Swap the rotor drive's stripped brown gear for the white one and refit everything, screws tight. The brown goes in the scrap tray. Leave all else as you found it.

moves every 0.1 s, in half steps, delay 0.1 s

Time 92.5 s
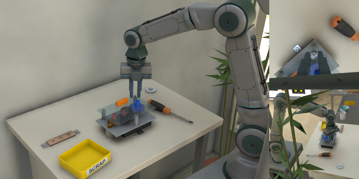C530 R508673538500600500600500494016e576580493

R500500500500602500500
R500500500500602498500
R502500500500596498500
R500500500500562500500
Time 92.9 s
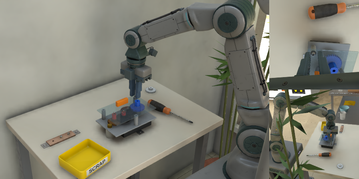C530 R508673538500600500569499427016e575580492

hold
hold
R500500500500500500500
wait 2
R501502504
R501504506500500500484
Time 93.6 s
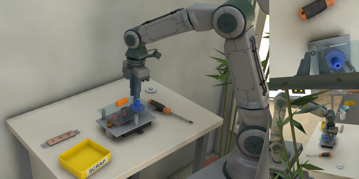C530 R508673538500600500554500416016e575580491

hold
hold
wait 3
R500502500500492500500
R500502500500454500500
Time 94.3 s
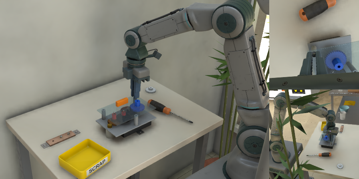C530 R508674539500600500554500416008e575580491

R500502500500412500500
R500502500500390500500
R500502500500386502500
R500502500500386502500
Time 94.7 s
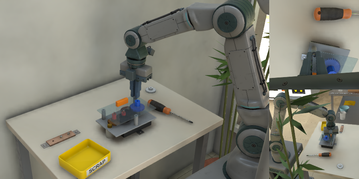C530 R508674539500600500589500455008e576580493

R500502498500386500500
R500500498500386500500
R501500498500386500500
R502500500500386500500
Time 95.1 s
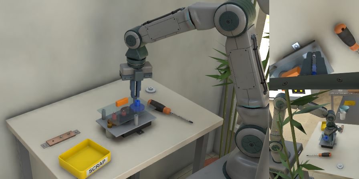C530 R508674539500600500593500536008e577580494

R502502500500386500500
R502502500500386498500
R502502500500388498500
R502502500500388500500
